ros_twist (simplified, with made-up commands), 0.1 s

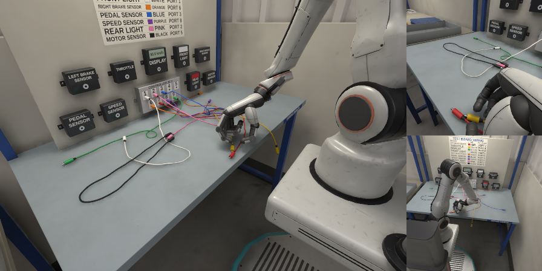R 389 -18 25, -27 44 -85, 85 52 0, 11, tips 25 44 155, 25 90 157, 9 62 106, -14 57 94, -30 55 85. Base. Camera 85 503 422, 57 -64 -52, -76 -65 -2

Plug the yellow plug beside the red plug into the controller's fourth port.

twist: {linear: {x: 0.058, y: 0.029, z: -0.063}, angular: {x: -0.01, y: 0.00, z: -0.26}}
gripper: {position: 0.011}
thumb: {thumb_x: 0.000, thumb_y: 0.000, thumb_z: 0.000}
index: {index_x: 0.000, index_y: 0.000, index_z: 0.000}
middle: {middle_x: 0.000, middle_y: 0.000, middle_z: 0.000}
ring: {ring_x: 0.000, ring_y: 0.000, ring_z: 0.000}
little: {little_x: 0.000, little_y: 0.000, little_z: 0.000}
cmd_vel: {linear: {x: 0.000, y: 0.000}, angular: {z: 0.00}}
